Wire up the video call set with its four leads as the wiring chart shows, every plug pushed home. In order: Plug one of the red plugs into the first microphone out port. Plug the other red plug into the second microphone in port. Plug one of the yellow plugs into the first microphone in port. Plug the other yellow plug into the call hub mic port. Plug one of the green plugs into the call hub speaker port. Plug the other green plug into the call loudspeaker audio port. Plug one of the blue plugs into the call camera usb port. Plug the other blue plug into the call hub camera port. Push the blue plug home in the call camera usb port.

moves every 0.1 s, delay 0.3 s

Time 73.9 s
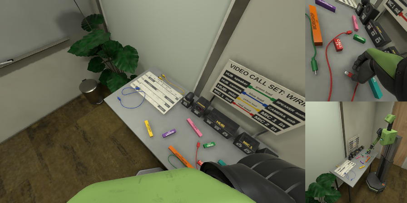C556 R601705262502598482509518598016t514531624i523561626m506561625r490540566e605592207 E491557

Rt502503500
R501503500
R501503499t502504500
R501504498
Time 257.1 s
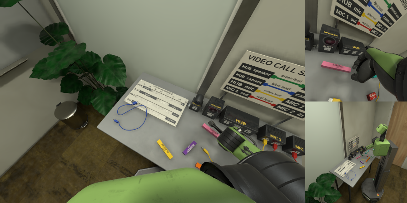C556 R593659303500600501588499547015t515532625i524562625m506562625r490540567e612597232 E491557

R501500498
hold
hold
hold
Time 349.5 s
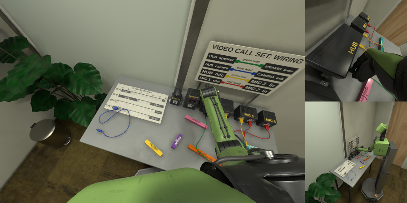C556 R588680349481597512591523465004t514536624i524556626m507554625r490543556e574622278 E491557

hold
R500499507501500500500
R500499509501501500500
R500499511501501501500
R500499512501502501500
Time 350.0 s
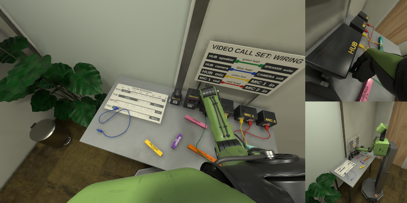C556 R588680349481597512590522464004t514536624i524556626m507554625r490543556e574622279 E491557

R500498513
R500498513502501500500
R501498513
hold
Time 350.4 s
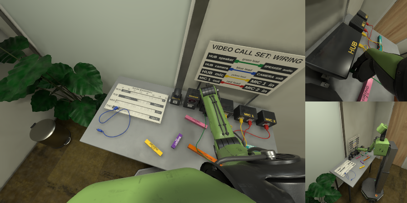C556 R587680350481597512589522460004t513537624i524556626m507555626r490543556e573622281 E491557

R501498513503499500500
hold
hold
hold
R501498514
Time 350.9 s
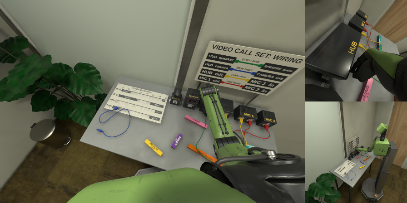C556 R588680350481597512589522459004t512537624i524556626m506555626r490543556e573622282 E491557

hold
R501497513
hold
R501497513
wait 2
R501497513
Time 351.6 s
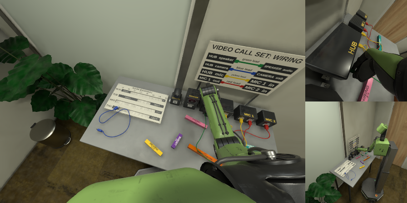C556 R588680350481597512589522459004t512537624i524556626m506555626r490543556e573622281 E491557

R501496513
R501495513
hold
hold
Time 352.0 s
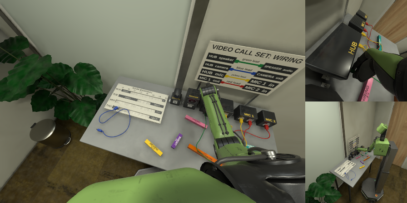C556 R588680350481597512589522460004t512537624i524556626m506555626r490543556e573621282 E491557

hold
R500496510
R500496511
R500495511
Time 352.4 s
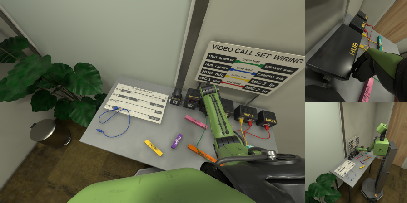C556 R588680351481597512589522460004t513537624i524556626m507556626r490543556e573621281 E491557

R500495512
hold
hold
R499500507t508538480i495477490m498479488
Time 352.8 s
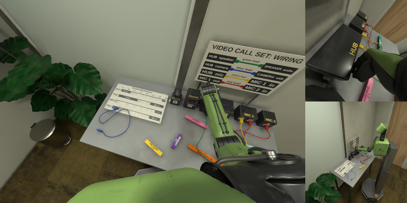C556 R588680351481597512589522460004t513537624i524556626m507556626r490543556e573621282 E491557

R498503504t505521491i497489495m499490494r500499504
R498503502t503500499i500505499m500504498r500497507
R498502501t502492501i501510500m500508499r500499506
R498502501t502490501i501507499m500508500r500499506
R499500500500500500500i500505499m500507500
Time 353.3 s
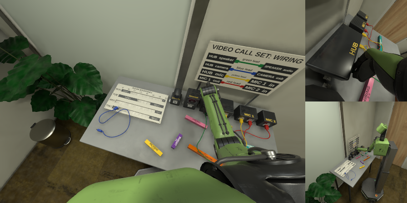C556 R588680350481597513589523460005t513537624i523557626m506557626r490542558e573622280 E491557

R499495498t500497500i500501499m500503500
R499489495500500499500i500499500m500499500
R497481489500500498500t500501500
R495475484500500497500
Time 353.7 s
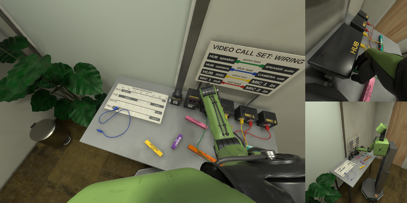C556 R587680350481597514589523461022t515528624i524565625m506566625r490540565e574622279 E491557

R492476476
R491481472500500498500
R493488477501499498500
R495495486502499499500
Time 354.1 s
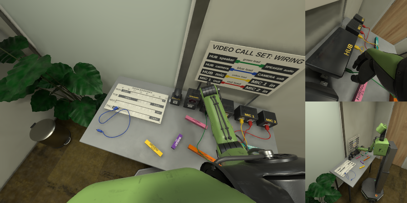C556 R586672344484598514590520461020t515529624i524564625m506564625r490540566e577623272 E491557

R497499494
hold
hold
hold
